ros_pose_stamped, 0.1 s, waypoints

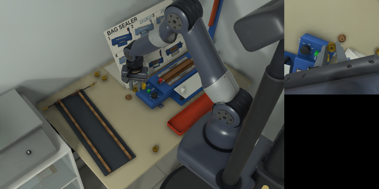R 503 33 94, 0 0 -100, 82 58 1, 23. Base. Camera -176 714 1185, 44 -47 -76, -73 -68 0
pose: {position: {x: 0.5034, y: 0.0326, z: 0.0942}, orientation: {x: 0.461, y: 0.888, z: 0.003, w: 0.001}}
gripper: {position: 0.0234}
base: {forward: 0.0000, left: 0.0000, turn_left: 0.000}

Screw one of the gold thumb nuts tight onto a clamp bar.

pose: {position: {x: 0.4608, y: -0.0253, z: 0.1119}, orientation: {x: 0.395, y: 0.919, z: -0.002, w: -0.002}}
gripper: {position: 0.0000}
base: {forward: 0.0003, left: -0.0003, turn_left: 0.000}
